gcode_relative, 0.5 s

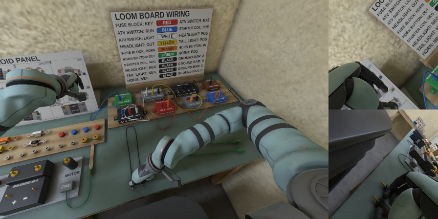R 258 5 3, 0 0 -100, -1 100 0, 10, tips 14 23 90, 14 56 91, 5 37 62. L 559 160 222, 34 -3 -94, -93 8 -35, 12, tips 13 -22 105, 13 -56 105, 5 -37 62. Base. Head -16 43. Camera 119 -23 545, 64 -20 -74, -27 -96 3

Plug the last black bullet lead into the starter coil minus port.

T1 G91 G1 X-0.2 Y0.4 Z-5.5 A0.0 B0.0 C0.0 S8.8
T1 M100 (thumb) 0.1 2.1 -0.8
T1 M100 (index) 0.2 -2.2 0.1
T2 G91 G1 X0.0 Y0.0 Z0.0 A0.0 B0.0 C0.0 S12.1
